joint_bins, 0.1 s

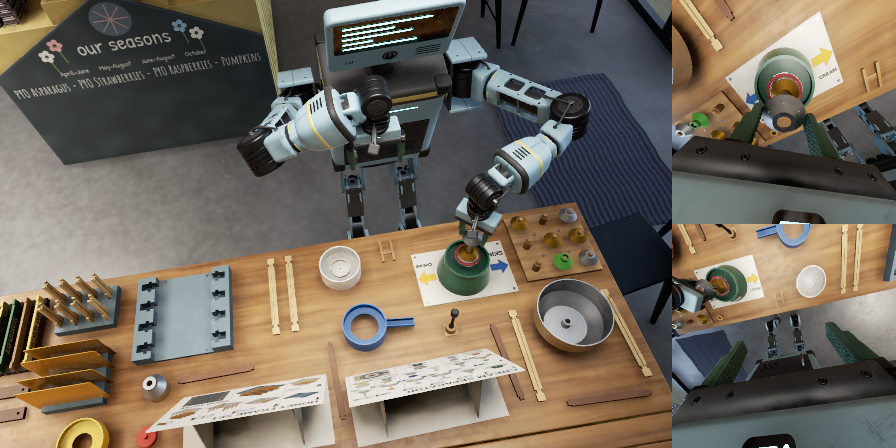R joints 131 22 -67 100 -61 115 -91, 357 -79 494, 0 0 -100, 0 -100 0, 110. L joints 120 40 -106 108 97 -80 22, 455 178 212, 0 1 -100, -70 -72 0, 57. Torso joints 475. Base. Camera 1189 -226 1469, -56 2 -83, 15 98 -8

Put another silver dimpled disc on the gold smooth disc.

128 128 128 128 128 128 128 255 128 127 128 127 128 128 128 126 128 128 128 128
